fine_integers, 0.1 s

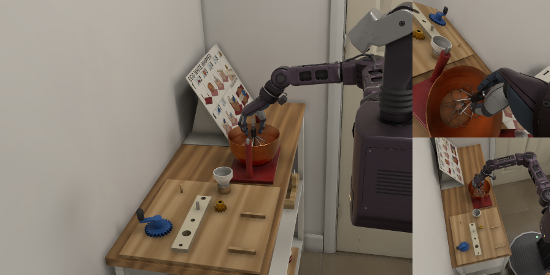R 450 -454 125, 1 1 -100, 96 27 1, 30, tips 13 18 104, 17 61 106, 3 61 105, -11 61 102, -23 63 92. Base. Camera 102 884 806, 32 -84 -45, -94 -31 -9
44995,-45438,12505,18973,24977,195,3002,1292,1797,10418,1728,6056,10553,330,6063,10545,-1075,6112,10211,-2318,6266,9166,0,0,0

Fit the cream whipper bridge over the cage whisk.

44966,-45342,13842,18975,24978,195,4466,1292,597,10417,1728,7256,10553,330,7263,10545,-1075,7312,10211,-2318,7366,9166,-4,4,-1
